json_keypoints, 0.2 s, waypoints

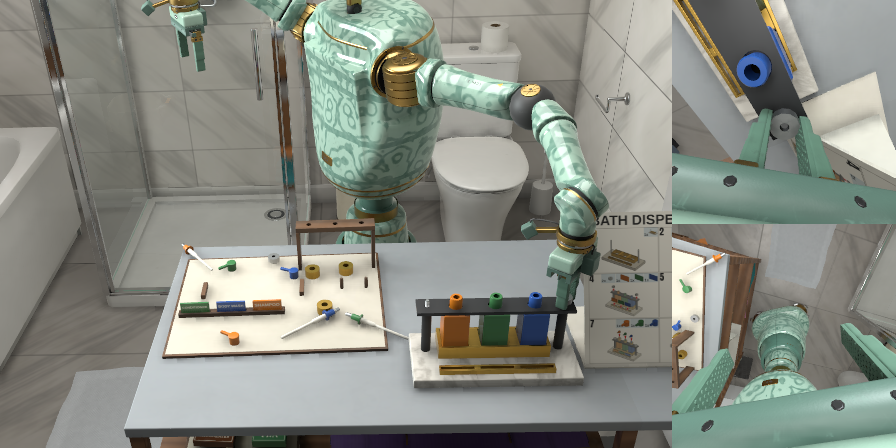R 443 -118 419, -1 0 -100, 0 -100 0, 110. L 51 796 144, 0 0 -100, -92 -39 0, 25. Base. Camera 945 1614 1032, -38 -76 -53, -88 47 -3
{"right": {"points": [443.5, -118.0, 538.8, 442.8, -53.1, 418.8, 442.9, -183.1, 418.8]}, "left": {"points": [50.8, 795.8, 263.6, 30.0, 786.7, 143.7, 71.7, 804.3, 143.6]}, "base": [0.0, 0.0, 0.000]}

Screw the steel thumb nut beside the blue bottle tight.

{"right": {"points": [443.3, -118.0, 538.9, 442.6, -53.1, 418.8, 442.7, -183.1, 418.9]}, "left": {"points": [53.4, 794.2, 264.2, 35.3, 770.0, 144.2, 73.9, 816.2, 144.2]}, "base": [0.0, 0.1, 0.000]}
